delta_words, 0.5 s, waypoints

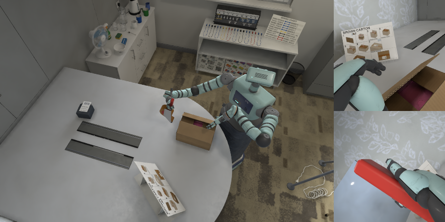R 46 1371 986, 71 -28 -64, -69 -12 -71, 0, tips 56 80 66, 18 40 70, 4 38 63. L 320 1452 902, -47 82 33, 63 5 77, 81, tips 13 22 97, 18 -100 97, 4 -101 99. Base. Camera 2758, -1 82 57, 100 2 0

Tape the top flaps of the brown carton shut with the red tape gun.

R left 8 near 2 tipleft 1t499500501i500499495m500500496 L left 8 near 2 close 1t500500500i500500501m500501500 B493501501
